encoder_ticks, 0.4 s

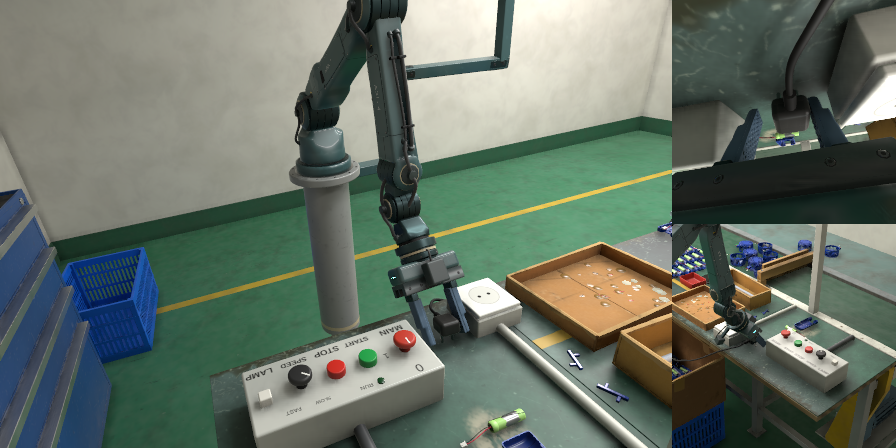R joints -3 53 122 1 -33 1, 501 23 27, 61 2 -79, -4 100 -1, 54. Camera 941 -285 490, -86 27 -44, 35 93 -9
2014,2649,3436,2057,1678,2054,54

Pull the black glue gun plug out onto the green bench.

2018,2627,3453,2054,1681,2050,54
